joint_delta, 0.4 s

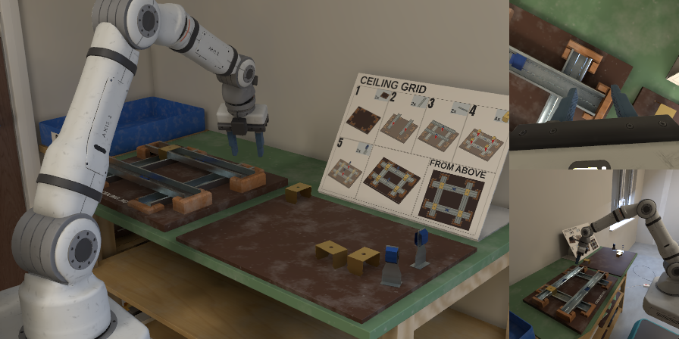R joints -21 28 92 10 41 -24, 644 248 952, 27 22 -94, 62 -78 0, 52. Torso joints 407. Camera -336 -1067 1471, 57 75 -33, 79 -61 -3

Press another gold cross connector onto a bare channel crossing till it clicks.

R565484545444459647500
